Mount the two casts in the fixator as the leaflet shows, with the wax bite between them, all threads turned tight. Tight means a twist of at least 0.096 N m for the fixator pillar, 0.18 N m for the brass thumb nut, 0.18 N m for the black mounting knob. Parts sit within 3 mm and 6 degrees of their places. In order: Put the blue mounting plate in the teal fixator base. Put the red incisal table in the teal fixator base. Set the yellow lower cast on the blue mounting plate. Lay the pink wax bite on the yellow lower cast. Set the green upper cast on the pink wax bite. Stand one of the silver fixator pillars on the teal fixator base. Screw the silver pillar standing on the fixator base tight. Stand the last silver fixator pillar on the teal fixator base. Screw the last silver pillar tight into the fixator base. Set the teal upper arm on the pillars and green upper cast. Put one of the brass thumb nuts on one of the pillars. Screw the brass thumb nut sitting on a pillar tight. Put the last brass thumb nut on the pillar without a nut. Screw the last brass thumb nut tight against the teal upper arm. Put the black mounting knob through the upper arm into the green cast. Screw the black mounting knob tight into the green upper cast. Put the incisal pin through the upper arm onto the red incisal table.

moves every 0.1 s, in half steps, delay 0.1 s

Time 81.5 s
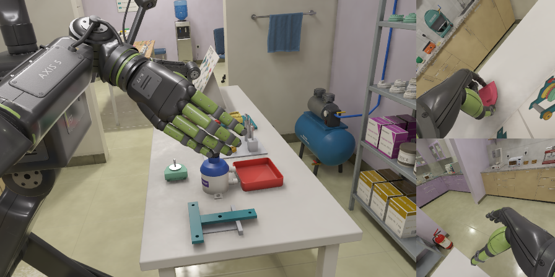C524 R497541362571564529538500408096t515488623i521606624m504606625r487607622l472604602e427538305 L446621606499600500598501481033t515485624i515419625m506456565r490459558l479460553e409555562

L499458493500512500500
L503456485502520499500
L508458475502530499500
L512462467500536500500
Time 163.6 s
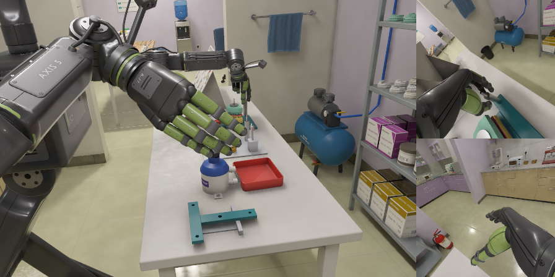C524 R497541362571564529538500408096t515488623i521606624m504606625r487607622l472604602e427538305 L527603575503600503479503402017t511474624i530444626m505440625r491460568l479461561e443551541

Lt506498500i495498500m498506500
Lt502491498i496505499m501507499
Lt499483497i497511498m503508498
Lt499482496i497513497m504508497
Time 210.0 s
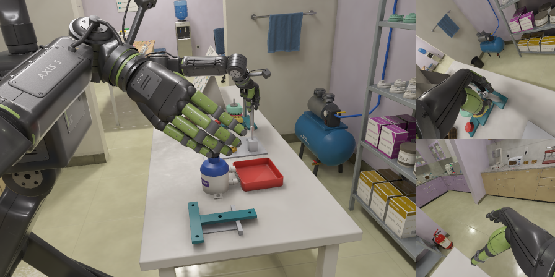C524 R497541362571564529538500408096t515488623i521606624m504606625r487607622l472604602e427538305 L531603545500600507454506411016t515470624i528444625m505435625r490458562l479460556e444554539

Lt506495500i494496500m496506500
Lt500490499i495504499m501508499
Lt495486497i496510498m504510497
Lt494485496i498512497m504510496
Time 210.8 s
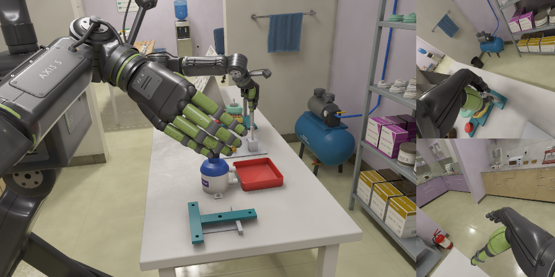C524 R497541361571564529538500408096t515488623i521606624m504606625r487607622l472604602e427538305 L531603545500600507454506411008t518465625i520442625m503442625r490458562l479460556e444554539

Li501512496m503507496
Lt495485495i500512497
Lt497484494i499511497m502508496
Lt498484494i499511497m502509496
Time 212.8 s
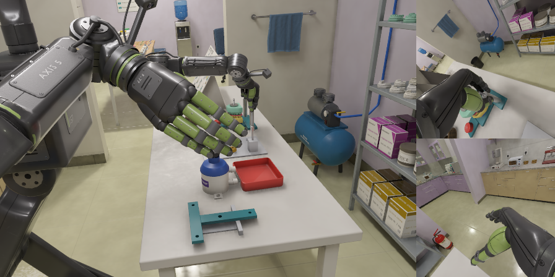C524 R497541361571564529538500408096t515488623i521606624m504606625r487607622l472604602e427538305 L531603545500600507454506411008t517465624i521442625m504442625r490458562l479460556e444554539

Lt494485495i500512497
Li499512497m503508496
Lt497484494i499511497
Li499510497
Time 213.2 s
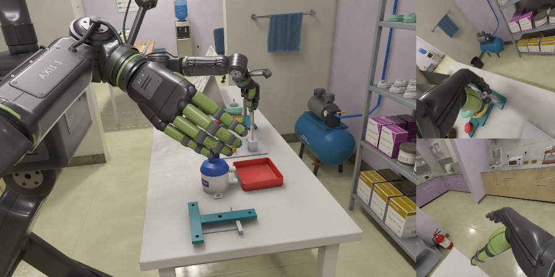C524 R497541361571564529538500408096t515488623i521606624m504606625r487607622l472604602e427538305 L531603545500600507454506411008t511466624i523447625m509439626r490458562l479460556e444554539

Lt500500499i503500500m501499499
Lt501503500i505498500m499496499
Lt501504500i505497500m499496499
Lt503503500i503496500m497498499
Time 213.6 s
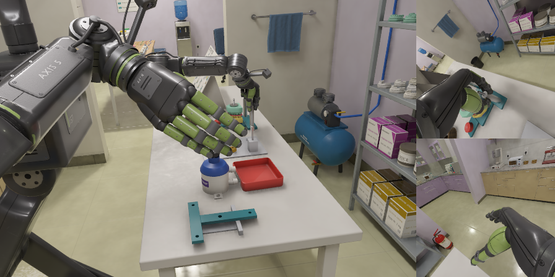C524 R497541361571564529538500408096t515488623i521606624m504606625r487607622l472604602e427538305 L531603545500600507454506411011t510468624i527447625m510436625r490458562l479460556e444554539

Lt507501500i499494500m494501500
Lt510499500i495492500m491504500
Lt510497500i494492500m492505500
Lt505495500i495498500m497506500
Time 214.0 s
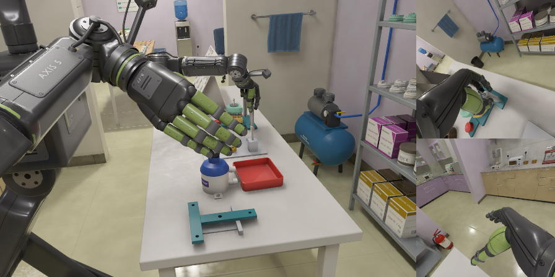C524 R497541362571564529538500408096t515488623i521606624m504606625r487607622l472604602e427538305 L531603545500600507454506411016t519469624i526440625m502437625r490458562l479460556e444554539

Lt499490498i496505499m502508498
Lt495485497i497511498m504511497
Lt491489497i498513497m504507498
hold
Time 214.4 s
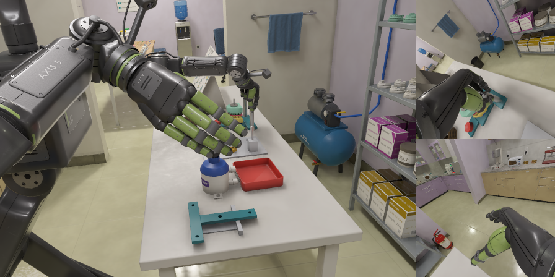C524 R497541361571564529538500408096t515488623i521606624m504606625r487607622l472604602e427538305 L531603545500600507454506411007t520464624i521441625m502444624r490458562l479460556e444554539

Lt492489496i500512496
Lt494487495m502506497
Lt494486495i500511496m502506496
Li500511497m503507496
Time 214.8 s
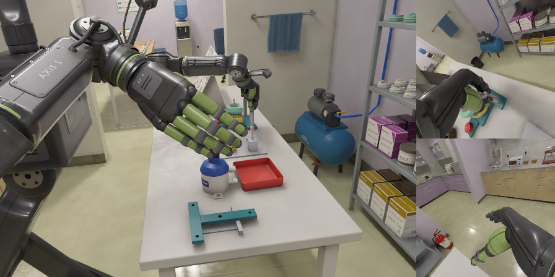C524 R497541361571564529538500408096t515488623i521606624m504606625r487607622l472604602e427538305 L531602545500600507454506411008t516466624i522444625m504441626r490458562l479460556e444554539

Lt496485495i500511497
Lt497484494i499511497m502508496
Li498510497
Lt499500499i501501500m502499499
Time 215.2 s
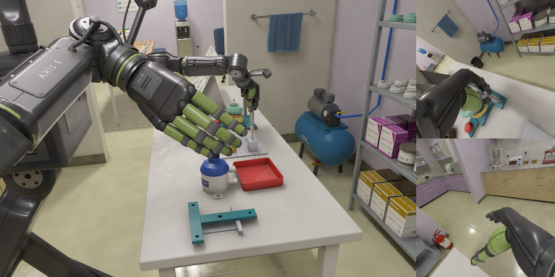C524 R497541361571564529538500408096t515488623i521606624m504606625r487607622l472604602e427538305 L531603545500600507454506411008t511466624i524448625m509439626r490458562l479460556e444554539

Lt500502500i504499500m501497499
Lt501504500i506498500m500496499
Lt502503500i504497500m498497500
Lt505502500i500495500m494500500
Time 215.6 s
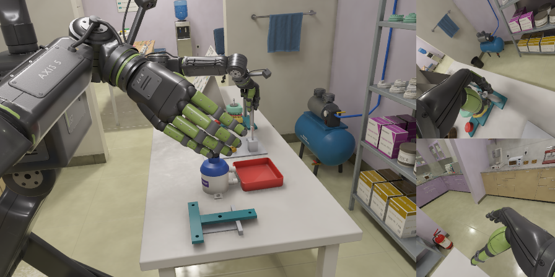C524 R496541361571564529538500408096t515488623i521606624m504606625r487607622l472604602e427538305 L531603545500600507454506411013t510469624i529447625m510435624r490458562l479460556e444554539

Lt509500500i496492500m491503500
Lt510498500i494492500m492505500
Lt507496500i495495500m495506500
Lt501492499i496502499m500507499
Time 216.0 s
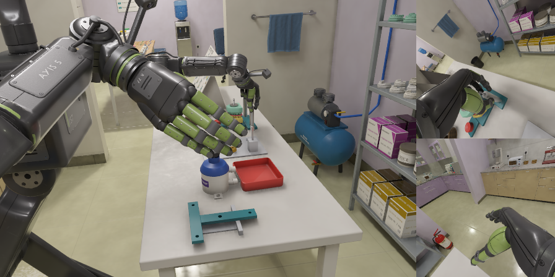C524 R497541361571564529538500408096t515488623i521606624m504606625r487607622l472604602e427538305 L531603545500600507454506411016t521469624i524438625m500438625r490458562l479460556e444554539

Lt496487497i496509498m503510497
Lt494485496i497512497m504511496
Lt492489497i498513497m503506498
Lm503505498
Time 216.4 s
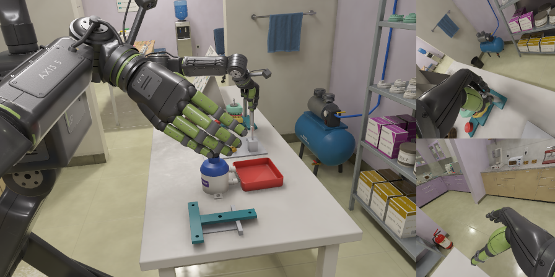C524 R497541361571564529538500408096t515488623i521606624m504606625r487607622l472604602e427538305 L531603545500600507454506411007t520464624i520441625m502444624r490458562l479460556e444554539

Lt493488496i501512496
Li501512496m503506497
Lt494486494i501512496m503506496
Lt495485495i500512497m503507496
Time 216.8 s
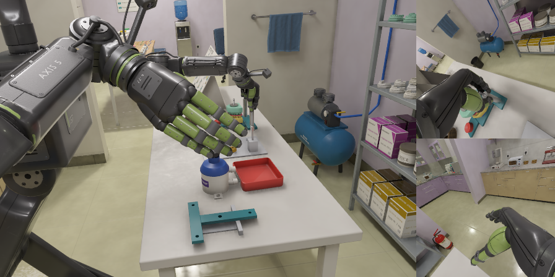C524 R497541361571564529538500408096t515488623i521606624m504606625r487607622l472604602e427538305 L531602545500600507454506411009t516466625i522443625m505441625r490458562l479460556e444554539

Lt496484494m502508496
Li499511497m502508496
Lt499483495
Lt501501500i503500500m501498499
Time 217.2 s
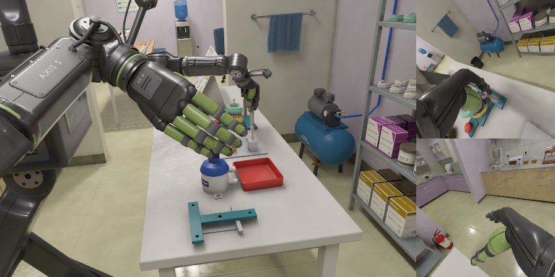C524 R497541361571564529538500408096t515488623i521606624m504606625r487607622l472604602e427538305 L531603545500600507454506411007t509466624i524449625m510439625r490458562l479460556e444554539

Lt502504500i505497500m499496499
Lt502505500i505496501m498496500
Lt504503500i502495501m496498500
Lt508501500i498493500m493502500
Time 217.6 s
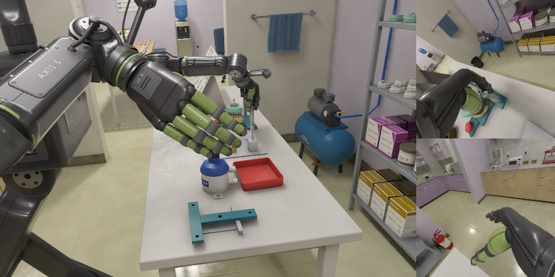C524 R496541361571564529538500408096t515488623i521606624m504606625r487607622l472604602e427538305 L531603545500600507454506411014t511470624i529446625m509434625r490458562l479460556e444554539

Lt511498500i495492500m491505500
Lt509497500i494493500m493505500
Lt504494499i495499499m498506499
Lt498489498i496507498m502509498
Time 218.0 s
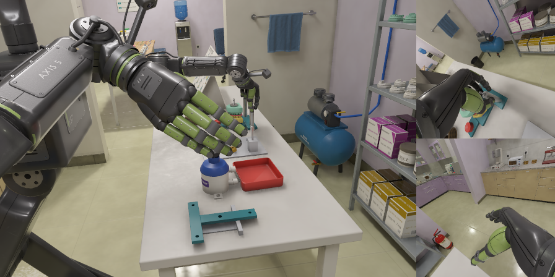C524 R497541361571564529538500408096t515488623i521606624m504606625r487607622l472604602e427538305 L531603545500600507454506411015t522468624i523438625m499439625r490458562l479460556e444554539

Lt494485496i497512497m504511497
Lt491489497i498513497m504507498
Lm503505498
Lt493489496i500512496
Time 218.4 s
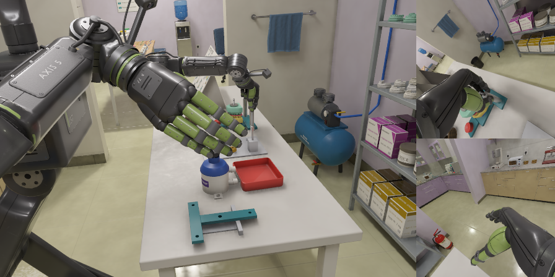C524 R497541361571564529538500408096t515488623i521606624m504606625r487607622l472604602e427538305 L531603545500600507454506411007t519465624i520441625m503443625r490458562l479460556e444554539

Lt493487496m502505497
Lt494486495i501512496m503506496
Lt494485495m503506496
Li500512497m503507496
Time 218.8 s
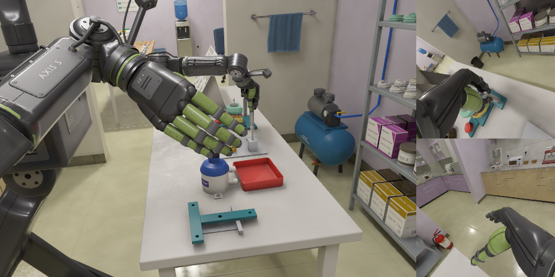C524 R497541361571564529538500408096t515488623i521606624m504606625r487607622l472604602e427538305 L531602545500600507454506411009t515466624i522444625m506440625r490458562l479460556e444554539

Lt497484494i499511497
Li499510497m501509496
Lt501500500i502500501m501500500
Lt501503500i505498501m500497500
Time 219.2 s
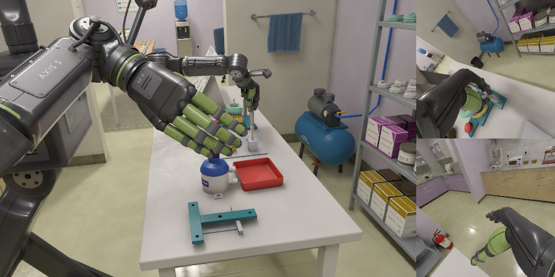C524 R497541361571564529538500408096t515488623i521606624m504606625r487607622l472604602e427538305 L531603545500600507454506411007t509466624i524449624m510438625r490458562l479460556e444554539

Lt501504500i505497500m499496499
Lt502503500i503497500m497497499
Lt506502500i500494500m494500500
Lt510500500i496492500m491504500
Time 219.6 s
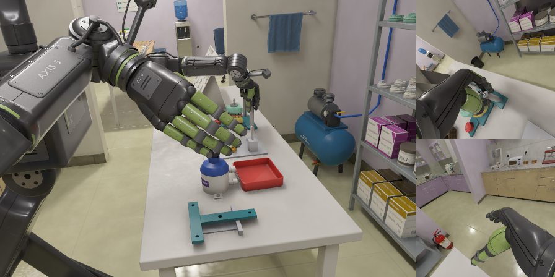C524 R497541361571564529538500408096t515488623i521606624m504606625r487607622l472604602e427538305 L531603545500600507454506411015t511470624i529446625m508434625r490458562l479460556e444554539

Lt511498500i494492500m492506500
Lt506495500i495496500m496506500
Lt500490499i496504499m501507499
Lt495486497i496510498m504510497
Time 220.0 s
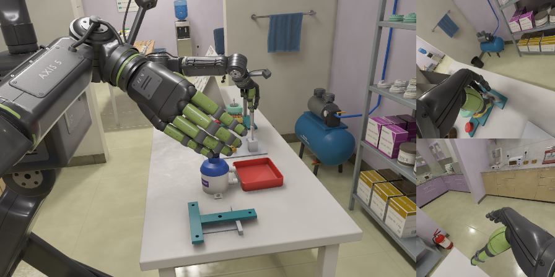C524 R497541361571564529538500408096t515488623i521606624m504606625r487607622l472604602e427538305 L531603545500600507454506411012t522467624i523438625m499440625r490458562l479460556e444554539

Lt494485496i497512497m504510496
Lt492490497i499513496m503506498
Lt492489496m503505498
Lm503505497
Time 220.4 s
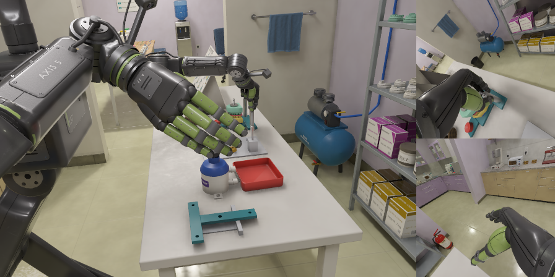C524 R497541361571564529538500408096t515488623i521606624m504606625r487607622l472604602e427538305 L531603545500600507454506411007t519465625i521442625m503443625r490458562l479460556e444554539

Lt494487495i500512496
Lt495486494m502506496
Lt495485494i500511497m502507496
Lt496484494i499511497m502508496
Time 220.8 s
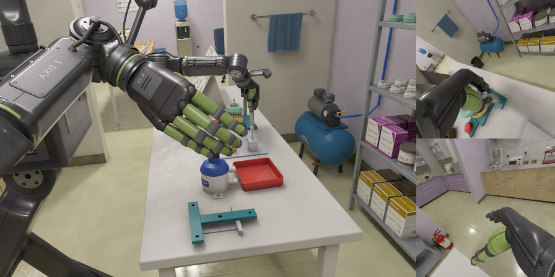C524 R497541361571564529538500408096t515488623i521606624m504606625r487607622l472604602e427538305 L531603545500600507454506411009t514466624i523445625m506440625r490458562l479460556e444554539

Li499511497m502508496
Li498510497
Lt500501500i503499500m501498499
Lt501505500i505497500m499496499
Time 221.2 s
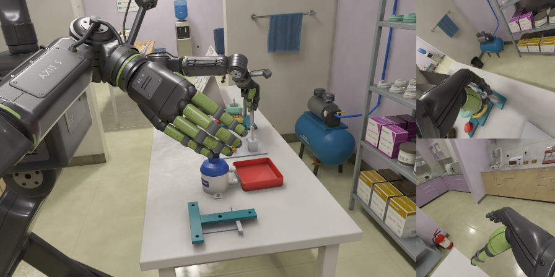C524 R497541361571564529538500408096t515488623i521606624m504606625r487607622l472604602e427538305 L531603545500600507454506411007t509466624i524450625m510438625r490458562l479460556e444554539

Lt502505501i505496501m498496500
Lt505503500i502495500m495499500
Lt509500500i498493500m492502500
Lt511498500i495492500m491505500
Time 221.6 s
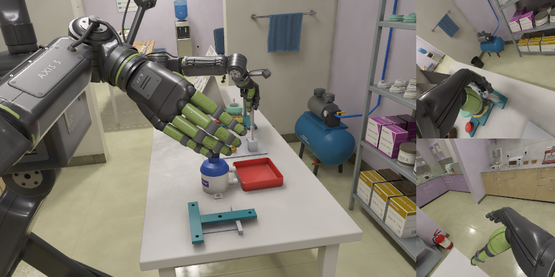C524 R496541361571564529538500408096t515488623i521606624m504606625r487607622l472604602e427538305 L530603545500600507454506411016t513470624i529444625m506434625r490458562l479460556e444554539

Lt508496500i494494500m495506500
Lt502493499i495501499m499507499
Lt497488497i496508498m503509497
Lt494485496i497512497m504511496
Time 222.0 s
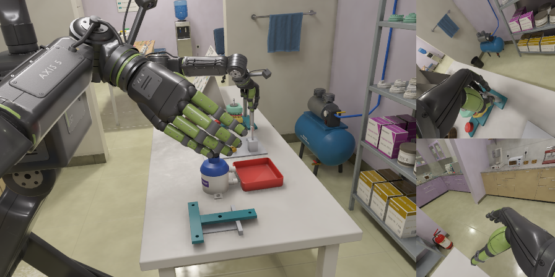C524 R497541361571564529538500408096t515488623i521606624m504606625r487607622l472604602e427538305 L531603545500600507454506411010t521465624i522439624m500442624r490458562l479460556e444554539

Lt492489497i498513497m503506498
hold
Lt493488496i500512496m503505498
Lt494487495
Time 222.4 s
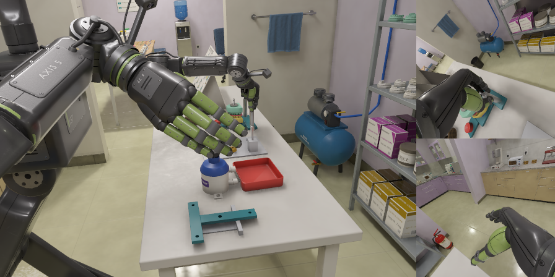C524 R497541361571564529538500408096t515488623i521606624m504606625r487607622l472604602e427538305 L531602545500600507454506411008t518465624i520442625m502443625r490458562l479460556e444554539

Lt494486495i501511497m503506497
Lt495485495i501512497m503507496
Lm503507496
Lt497484495i499511497
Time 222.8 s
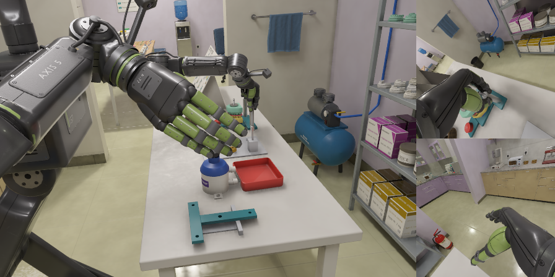C524 R497541361571564529538500408096t515488623i521606624m504606625r487607622l472604602e427538305 L531602545500600507454506411008t513466624i523446625m507440626r490458562l479460556e444554539

Lt498483494i498510497m501508496
Lt500500499i502500500m501499499
Lt501503499i505498500m500496499
Lt501504500i505497501m499496500
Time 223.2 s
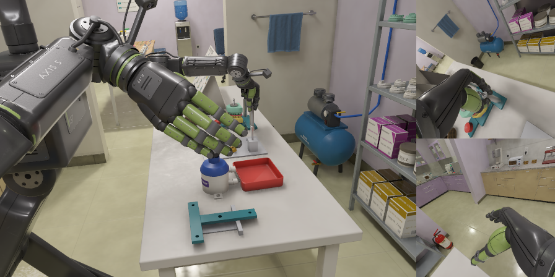C524 R497541361571564529538500408096t515488623i521606624m504606625r487607622l472604602e427538305 L531602545500600507454506411009t510467624i525449625m510437625r490458562l479460556e444554539

Lt503503500i503496500m497498500
Lt507502500i499493500m493501500
Lt510499500i495491500m491504500
Lt510497500i494492500m493505500
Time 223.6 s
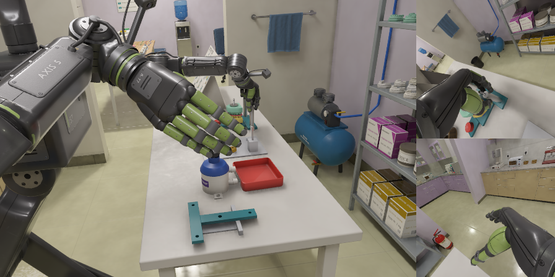C524 R497541362571564529538500408096t515488623i521606624m504606625r487607622l472604602e427538305 L531603545500600507454506411016t515470624i528443625m505435625r490458562l479460556e444554539

Lt505494500i495498500m497506500
Lt499490498i496506498m502508498
Lt495486496i497512497m504511496
Lt491489497i498513496m504507497
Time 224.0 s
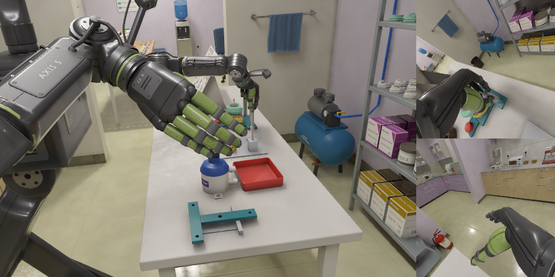C524 R497541361571564529538500408096t515488623i521606624m504606625r487607622l472604602e427538305 L531603545500600507454506411008t521464624i521440625m501443624r490458562l479460556e444554539

hold
Lt492489497m502505498
Lt494487496i500511497
Lt495486495i500511497m502507497
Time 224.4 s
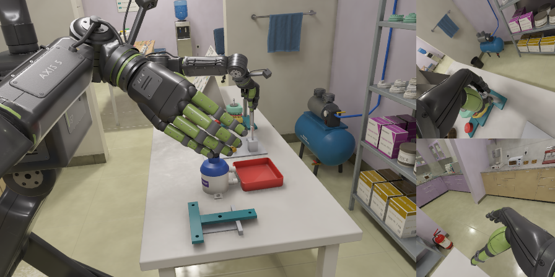C524 R497541361571564529538500408096t515488623i521606624m504606625r487607622l472604602e427538305 L531603545500600507454506411009t516466624i521443624m504441625r490458562l479460556e444554539

Lt495485495i500511497m503507496
Li500511497m503508496
Lt497484495i500511497m502508496
Li499510497m501509496
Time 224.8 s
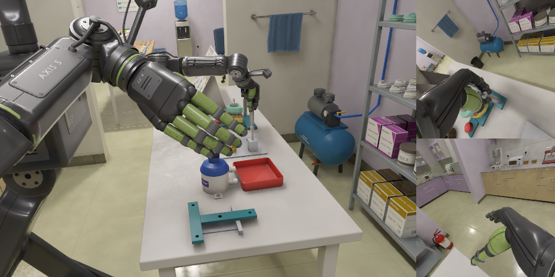C524 R497541361571564529538500408096t515488623i521606624m504606625r487607622l472604602e427538305 L531603545500600507454506411008t512466624i523446625m508439626r490458562l479460556e444554539

Lt500500499i502501500m502500499
Lt500502499i504499500m501498499
Lt500504499i505498500m499496499
Lt501503500i504497500m498497499
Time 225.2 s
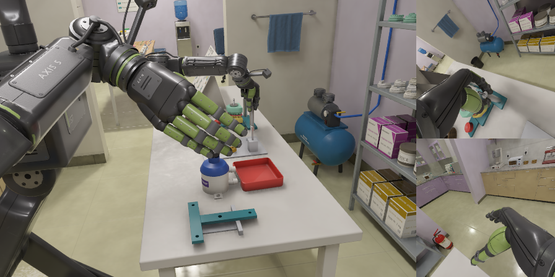C524 R497541361571564529538500408096t515488623i521606624m504606625r487607622l472604602e427538305 L531603545500600507454506411011t510468624i527448625m510436625r490458562l479460556e444554539

Lt505502500i501495500m495499500
Lt510500500i497492500m492503500
Lt511498500i494492500m491505500
Lt507496500i494495500m495506500
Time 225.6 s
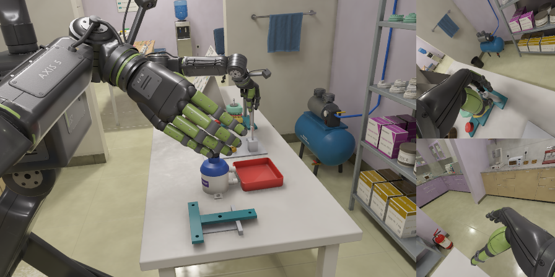C524 R497541362571564529538500408096t515488623i521606624m504606625r487607622l472604602e427538305 L531603545500600507454506411016t518470624i527441625m503436625r490458562l479460556e444554539

Lt501492499i495502499m500507499
Lt496487497i496509498m504510497
Lt494485496i497512497m504511496
Lt492490497i499513496m503506498
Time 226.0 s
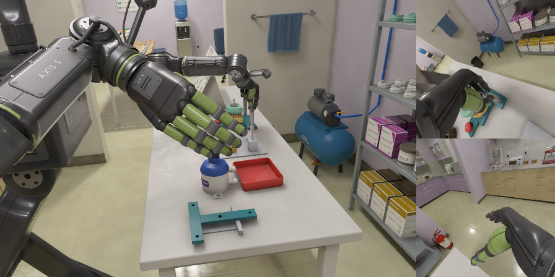C524 R497541361571564529538500408096t515488623i521606624m504606625r487607622l472604602e427538305 L531603545500600507454506411007t521464623i520440625m502444624r490458562l479460556e444554539

Lt492489497i500512496m502505498
Lm502505497
Lt493487496i500512497m503505497
Lt494486495i500512497
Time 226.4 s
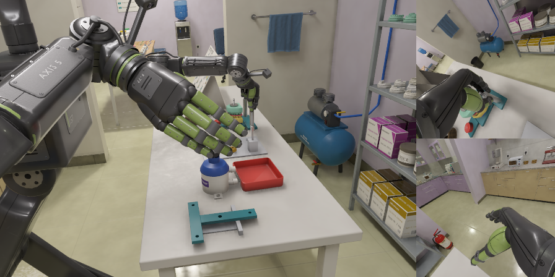C524 R497541361571564529538500408096t515488623i521606624m504606625r487607622l472604602e427538305 L531603545500600507454506411008t517465624i521442625m503442625r490458562l479460556e444554539

Lt495485495i500512497m503507496
Lm502508496
Lt497484495i499511497m502509496
Lt499483494i499510497m501509496
